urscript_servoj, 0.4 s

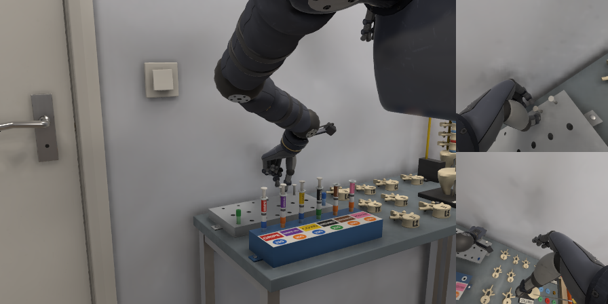R joints 91 50 -63 113 69 -96 57, 530 -205 438, 0 0 -100, 100 0 0, 96, tips 15 -12 123, 21 106 124, 4 106 125, -13 107 122, -28 104 102. L joints 66 2 -100 54 32 -58 88, 660 -6 39, 6 1 -100, -98 -17 -6, 12, tips 15 -28 125, 15 -66 125, 7 -43 74, -10 -40 66, -21 -39 60. Torso joints 750. Camera -328 466 367, 93 -30 -21, -31 -95 -2
servoj([1.5955, 0.8801, -1.1074, 1.9802, 1.2058, -1.6842, 0.9886]) # right
rq_move(0) # right
set_thumb([0.015, -0.012, 0.123]) # right
set_index([0.021, 0.106, 0.124]) # right
set_middle([0.004, 0.106, 0.125]) # right
set_ring([-0.013, 0.107, 0.122]) # right
set_little([-0.028, 0.104, 0.102]) # right
servoj([1.1600, 0.0364, -1.7514, 0.9447, 0.5563, -1.0180, 1.5311]) # left
rq_move(224) # left
set_thumb([0.015, -0.028, 0.125]) # left
set_index([0.015, -0.066, 0.125]) # left
set_middle([0.007, -0.043, 0.074]) # left
set_ring([-0.010, -0.040, 0.066]) # left
set_little([-0.021, -0.039, 0.060]) # left
set_torso([0.750])

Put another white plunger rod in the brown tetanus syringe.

servoj([1.1493, 0.0174, -1.7827, 0.9047, 0.5586, -0.9864, 1.5497]) # left
rq_move(249) # left
set_thumb([0.015, -0.035, 0.125]) # left
set_index([0.016, -0.058, 0.126]) # left
set_middle([0.006, -0.043, 0.074]) # left
